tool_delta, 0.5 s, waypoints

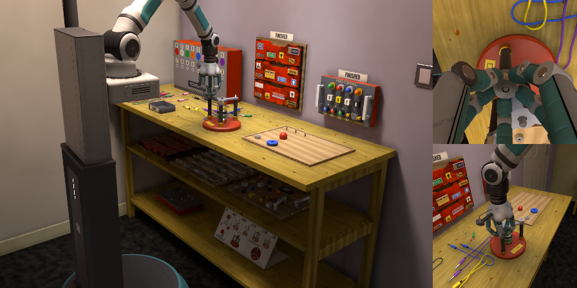R -27 546 2195, 0 100 0, 94 0 -33, 22, tips 0 -18 146, 19 -6 146, 11 16 146, -12 15 146, -18 -5 146. Base. Camera 704, 0 35 94, 100 -1 0

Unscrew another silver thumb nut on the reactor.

R501500500500500379485t500511494i486504493m493489493r509488492l515505492 B500500500
